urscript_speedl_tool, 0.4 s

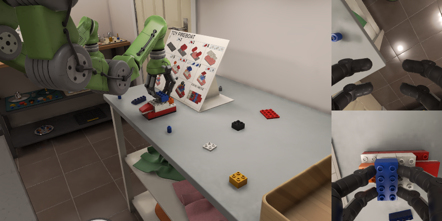R -45 388 946, 1 100 1, -87 1 -49, 25, tips 19 -20 146, 18 21 146, -18 21 146, -18 -20 146. L -350 393 1160, 0 100 0, -100 0 4, 37, tips 18 26 130, 18 -26 131, -18 -26 130, -18 26 131. Base. Camera 469, -3 44 90, 100 7 0

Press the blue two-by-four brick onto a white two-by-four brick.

speedl(in_tool([0.000, 0.002, 0.011, 0.03, 0.00, 0.00]), a=5) # right
rq_move(234) # right
set_thumb([0.000, 0.000, 0.000]) # right
set_index([0.000, 0.000, 0.000]) # right
set_middle([0.000, 0.000, 0.000]) # right
set_ring([0.000, 0.000, 0.000]) # right
speedl(in_tool([0.000, 0.000, 0.000, 0.00, 0.00, 0.00]), a=5) # left
rq_move(181) # left
set_thumb([0.000, 0.000, 0.000]) # left
set_index([0.000, 0.000, 0.000]) # left
set_middle([0.000, 0.000, 0.000]) # left
set_ring([0.000, 0.000, 0.000]) # left
set_base([0.000, 0.000, 0.000])
